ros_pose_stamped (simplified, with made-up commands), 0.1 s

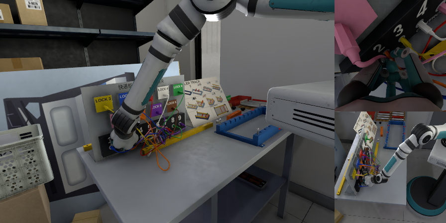R 593 531 57, 74 10 -66, -63 -22 -74, 26, tips 0 17 121, 12 -3 145, -15 -21 74, 13 -14 97, -10 0 143. Base. Camera -130 504 386, 94 -23 -27, -26 -96 -7
pose: {position: {x: 0.5930, y: 0.5311, z: 0.0567}, orientation: {x: -0.725, y: 0.554, z: -0.291, w: 0.289}}
gripper: {position: 0.0258}
thumb: {thumb_x: 0.0000, thumb_y: 0.0172, thumb_z: 0.1213}
index: {index_x: 0.0124, index_y: -0.0034, index_z: 0.1446}
middle: {middle_x: -0.0150, middle_y: -0.0213, middle_z: 0.0743}
ring: {ring_x: 0.0131, ring_y: -0.0144, ring_z: 0.0969}
little: {little_x: -0.0102, little_y: 0.0001, little_z: 0.1434}
base: {forward: 0.0000, left: 0.0000, turn_left: 0.000}

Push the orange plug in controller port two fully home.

pose: {position: {x: 0.5982, y: 0.5339, z: 0.0575}, orientation: {x: -0.718, y: 0.563, z: -0.295, w: 0.284}}
gripper: {position: 0.0323}
thumb: {thumb_x: 0.0000, thumb_y: 0.0280, thumb_z: 0.1035}
index: {index_x: -0.0034, index_y: 0.0012, index_z: 0.1342}
middle: {middle_x: -0.0133, middle_y: -0.0190, middle_z: 0.0891}
ring: {ring_x: 0.0127, ring_y: -0.0167, ring_z: 0.0928}
little: {little_x: 0.0048, little_y: 0.0004, little_z: 0.1342}
base: {forward: 0.0002, left: 0.0001, turn_left: 0.000}
